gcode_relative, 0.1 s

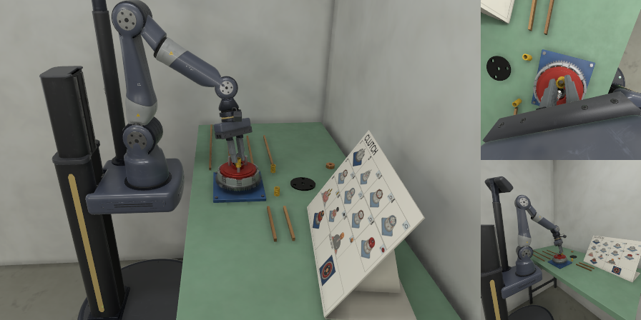R 374 -103 125, 15 -27 -95, -86 -51 1, 18. Base. Camera 324 -1190 653, 5 90 -44, 100 -5 0

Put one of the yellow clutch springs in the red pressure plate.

G91 G1 X0.4 Y-0.1 Z-2.1 A0.0 B0.0 C0.0 S0.1
